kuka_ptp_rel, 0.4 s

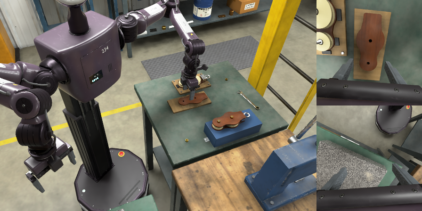R joints 15 132 -6 127 -71 38 126, 331 -389 322, 0 0 -100, 0 100 0, 110. L joints 82 91 -101 121 -73 -9 -4, 327 391 82, 0 0 -100, 85 -53 0, 76. Torso joints 852. Base. Camera 834 -521 1058, -43 55 -72, 79 61 0

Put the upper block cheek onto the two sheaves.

R: PTP_REL {A1 -0.06, A2 0.01, A3 0.06, A4 -0.01, A5 0.01, A6 0.01, A7 0.03}
L: PTP_REL {A1 -3.07, A2 -1.63, A3 -1.98, A4 -2.25, A5 4.79, A6 -1.85, A7 -1.35}
